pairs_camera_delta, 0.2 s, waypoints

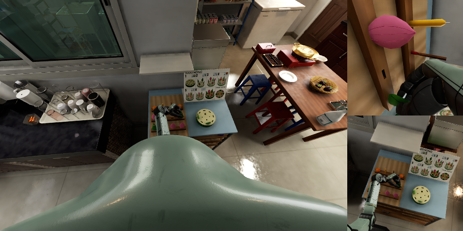R 57 -7 1029, 78 42 47, -8 -68 73, 8, tips 20 40 149, 31 69 151, 8 66 151, -14 48 80. Camera 952, 0 -50 -86

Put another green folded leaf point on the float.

position x=+0 y=-3 z=-5 grip=-8 thumb thumb_x=+0 thumb_y=+5 thumb_z=-1 index index_x=+0 index_y=-4 index_z=-1 middle middle_x=+0 middle_y=+1 middle_z=-1 ring ring_x=+0 ring_y=+1 ring_z=-5
